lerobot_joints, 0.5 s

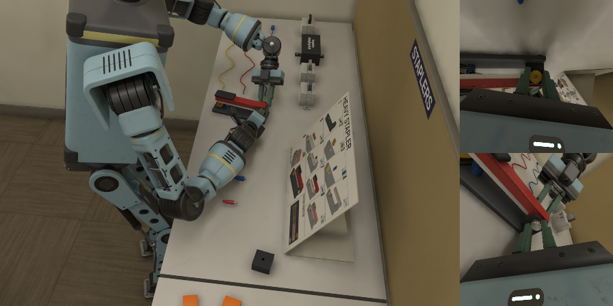R joints 26 22 -47 101 -128 20 -94, 440 30 47, 53 81 -26, 50 -5 86, 20. L joints 76 31 -84 69 -58 66 72, 477 90 46, -29 -70 -65, 82 -53 21, 24. Torso joints 484. Base. Camera 80 -1118 1087, 15 68 -72, 98 -22 0
{"right_j1.pos": 26.5, "right_j2.pos": 22.0, "right_j3.pos": -46.7, "right_j4.pos": 100.7, "right_j5.pos": -127.8, "right_j6.pos": 19.7, "right_j7.pos": -93.6, "right_grip.pos": 18, "left_j1.pos": 76.0, "left_j2.pos": 31.3, "left_j3.pos": -83.5, "left_j4.pos": 69.2, "left_j5.pos": -58.1, "left_j6.pos": 65.9, "left_j7.pos": 71.6, "left_grip.pos": 22, "t1.pos": 484.3, "forward.pos": 0.0, "left.pos": 0.0, "turn_left.pos": 0.0}

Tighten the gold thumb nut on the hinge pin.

{"right_j1.pos": 18.5, "right_j2.pos": 13.2, "right_j3.pos": -34.1, "right_j4.pos": 100.5, "right_j5.pos": -121.5, "right_j6.pos": 29.5, "right_j7.pos": -68.1, "right_grip.pos": 0, "left_j1.pos": 65.0, "left_j2.pos": 38.8, "left_j3.pos": -74.7, "left_j4.pos": 79.6, "left_j5.pos": -56.4, "left_j6.pos": 50.0, "left_j7.pos": 47.3, "left_grip.pos": 0, "t1.pos": 485.0, "forward.pos": -0.1, "left.pos": -0.1, "turn_left.pos": 0.0}
